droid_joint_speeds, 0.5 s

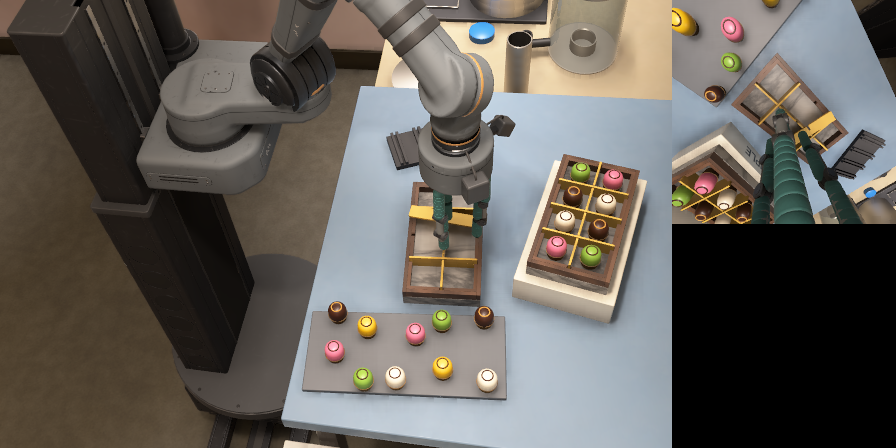R joints -6 38 16 113 -16 60 41, 486 -149 931, 0 0 -100, -100 -2 0, 47. Torso joints 704. Base. Camera 571 -888 1947, -21 57 -80, 97 19 -12

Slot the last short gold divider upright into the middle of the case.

[-0.15, 0.14, -0.03, 0.06, 0.02, -0.04, 0.68, 0.64, 0.000, 0.000, 0.000, 0.000]
